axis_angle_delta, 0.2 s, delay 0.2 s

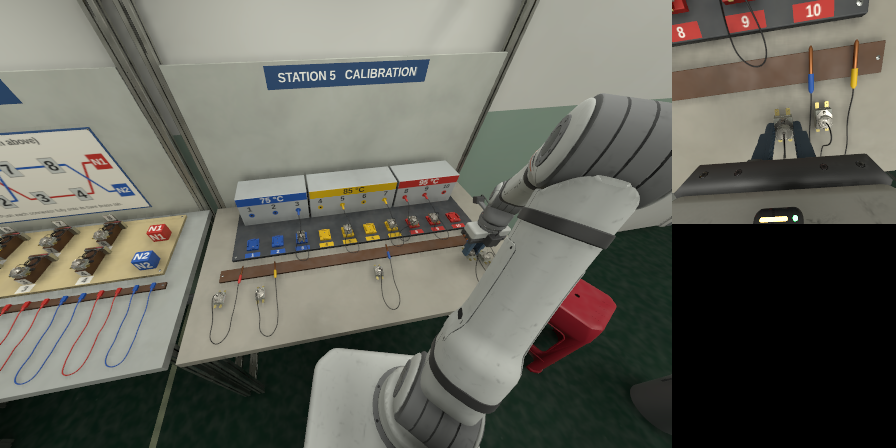R 481 -241 50, 0 0 -100, 22 -98 0, 25. Base. Head 5 46. Camera 3 157 637, 69 6 -72, 9 -100 0

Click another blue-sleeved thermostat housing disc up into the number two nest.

position: 4.7 -0.5 11.1; rotation: -0.05 -0.03 1.00 1.0; gripper: 1.3
base: 0.0 0.0 0.0
